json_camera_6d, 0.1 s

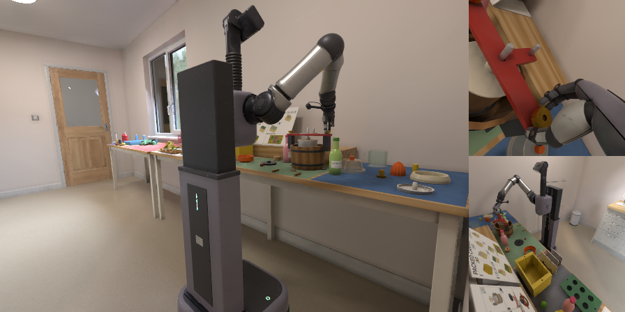R 469 -127 1131, 3 99 13, 53 -13 84, 38, tips 13 14 105, 20 64 105, 5 64 106, -8 34 56. Base. Camera 998, -3 -99 -15
{"arm": {"position": [0.469, -0.127, 1.131], "rotation": [-0.851, -0.050, 0.523, 0.525, -0.128, 0.841], "gripper": 0.038, "thumb": [0.013, 0.014, 0.105], "index": [0.020, 0.064, 0.105], "middle": [0.005, 0.064, 0.106], "ring": [-0.008, 0.034, 0.056]}, "base": [0.000, 0.000, 0.000]}

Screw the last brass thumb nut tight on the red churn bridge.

{"arm": {"position": [0.473, -0.128, 1.128], "rotation": [-0.999, 0.036, -0.027, -0.032, -0.140, 0.990], "gripper": 0.037, "thumb": [0.013, 0.014, 0.105], "index": [0.020, 0.064, 0.105], "middle": [0.005, 0.065, 0.106], "ring": [-0.008, 0.034, 0.056]}, "base": [0.000, 0.000, 0.000]}
